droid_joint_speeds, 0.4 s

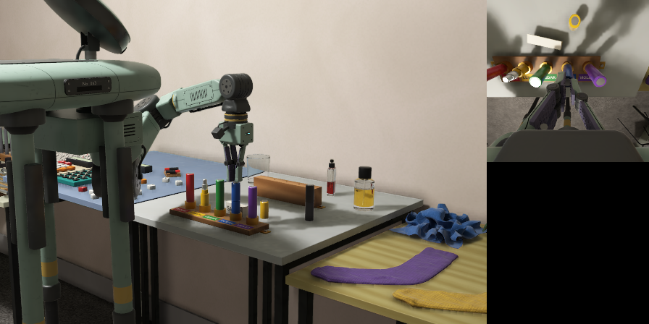R joints -34 107 59 125 58 104 86, 497 -180 142, 0 0 -100, -9 -100 0, 7. Torso joints 618. Base. Camera -848 -1199 512, 79 58 -19, 60 -80 0

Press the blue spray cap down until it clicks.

[0.00, -0.05, 0.07, 0.06, 0.07, -0.05, -0.01, 0.93, 0.000, 0.000, 0.000, 0.000]
